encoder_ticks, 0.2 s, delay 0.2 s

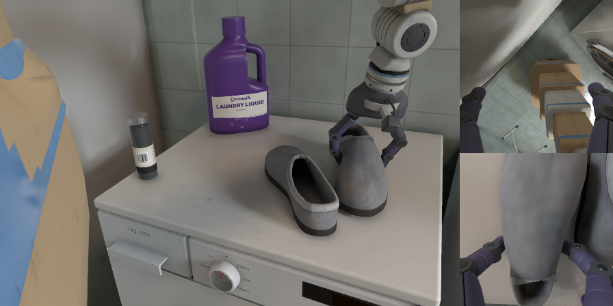R joints 71 76 -93 64 -54 9 17, 365 -632 53, 24 3 -97, 43 89 13, 58, tips 0 -44 146, 0 32 146. L joints 115 13 -119 84 -70 26 -110, 441 172 216, 0 0 -100, 0 -100 0, 126, tips 0 75 146, 0 -74 147. Torso joints 561. Camera -128 -239 362, 86 -26 -43, -32 -95 -6
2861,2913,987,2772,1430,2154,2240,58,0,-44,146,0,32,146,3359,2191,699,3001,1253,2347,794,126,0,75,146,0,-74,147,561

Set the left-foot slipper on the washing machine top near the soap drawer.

2901,2932,1003,2794,1376,2139,2234,39,0,-27,144,0,8,139,3359,2191,699,3001,1253,2347,794,126,0,75,146,0,-74,147,562
